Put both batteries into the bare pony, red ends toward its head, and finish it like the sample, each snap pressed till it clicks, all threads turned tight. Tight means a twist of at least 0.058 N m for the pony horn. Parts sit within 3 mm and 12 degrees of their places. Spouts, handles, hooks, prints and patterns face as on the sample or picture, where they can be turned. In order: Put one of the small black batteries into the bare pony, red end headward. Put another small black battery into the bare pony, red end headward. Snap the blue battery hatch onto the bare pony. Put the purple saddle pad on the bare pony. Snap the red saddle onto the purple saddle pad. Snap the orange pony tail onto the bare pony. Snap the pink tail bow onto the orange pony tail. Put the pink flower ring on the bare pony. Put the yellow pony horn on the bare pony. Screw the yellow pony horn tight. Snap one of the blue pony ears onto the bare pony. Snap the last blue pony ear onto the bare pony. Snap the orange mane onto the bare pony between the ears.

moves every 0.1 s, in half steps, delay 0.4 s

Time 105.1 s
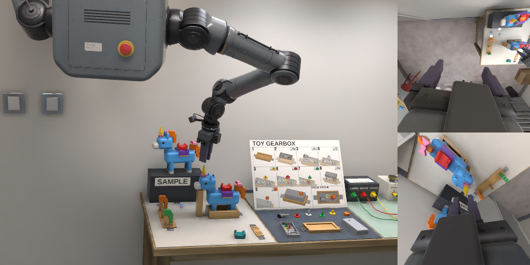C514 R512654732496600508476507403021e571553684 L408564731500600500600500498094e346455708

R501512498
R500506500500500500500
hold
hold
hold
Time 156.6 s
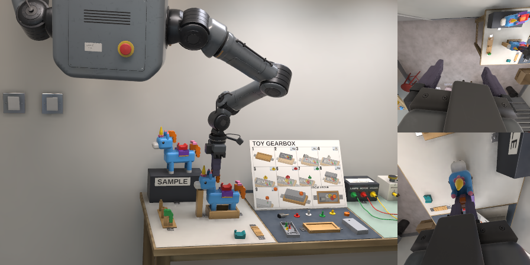C514 R523665734500600500480500598013e566561685 L408564731500600500600500498094e346456708

R500506500502500501510
R500506500500500500507
R500502500500500500500
hold
R501498498
R500486500
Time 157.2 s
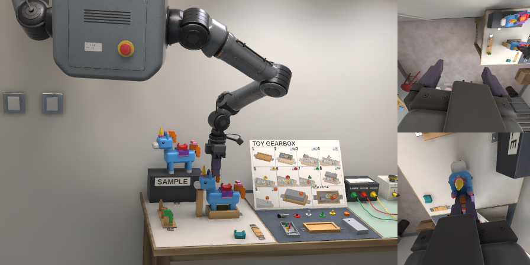C514 R523666734500600500480500598013e566562685 L408564731500600500600500498094e346456708

R500470500500500500540
R506446500
R513426500
R535430498
R555446494
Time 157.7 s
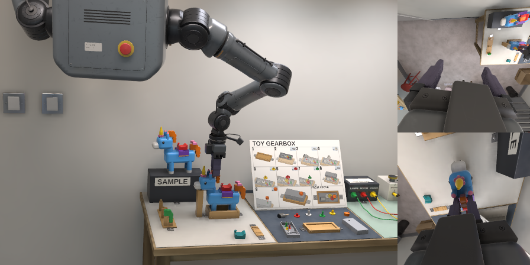C514 R523664734500600500480500598020e567560684 L408564731500600500600500498094e346456708

R562464492
R556478495
R541490495
R524496497
R510498498
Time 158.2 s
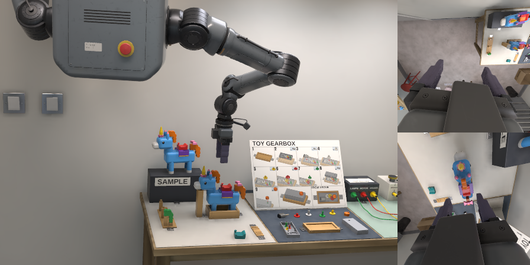C514 R532648733500600500480500598060e574548679 L408564731500600500600500498094e346456708

hold
R502500501
R502500501
hold
hold
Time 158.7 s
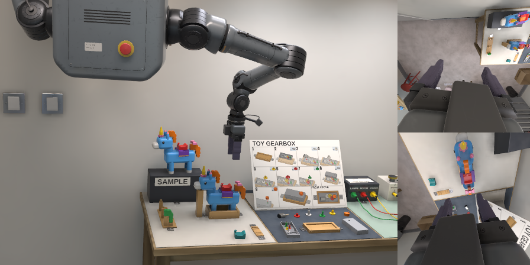C514 R540645732500600500480500598060e576544676 L408564731500600500600500498094e346456708

hold
hold
hold
hold
hold
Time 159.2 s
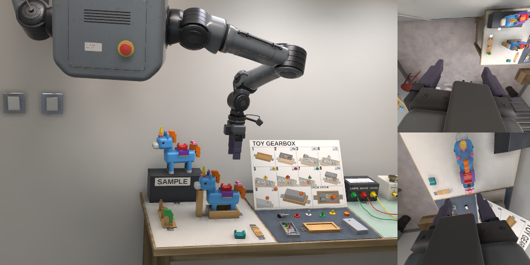C514 R540645732500600500480500598060e576544676 L408564731500600500600500498094e346456708

hold
hold
hold
hold
hold
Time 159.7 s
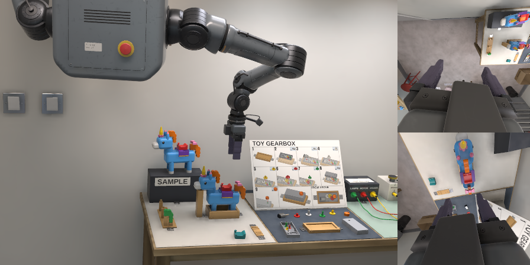C514 R540645732500600500480500598060e576544676 L408564731500600500600500498094e346456708

done
